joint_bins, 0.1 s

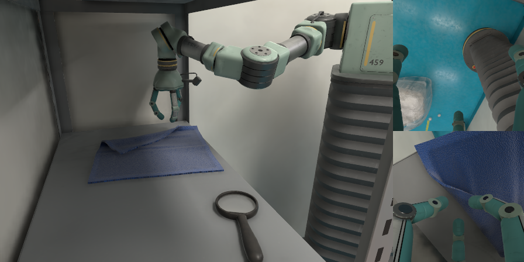R joints 75 14 77 87 56 131 43, 367 -609 1018, -4 -2 -100, 99 -15 -4, 34, tips 0 -25 146, 22 12 146, -22 12 146. L joints 111 36 -96 116 -106 108 -45, 418 141 1151, 0 0 -100, 0 -100 0, 142, tips 0 82 147, 71 -41 147, -71 -41 147. Torso joints 450. Camera 1093 -154 1275, -84 -42 -34, -44 90 0

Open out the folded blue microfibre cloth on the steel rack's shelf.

128 127 126 120 132 123 119 62 128 128 128 128 128 128 128 128 128 128 128 128 128 128 128 128 255 128 128 128 128 128 128 128 128 128 128
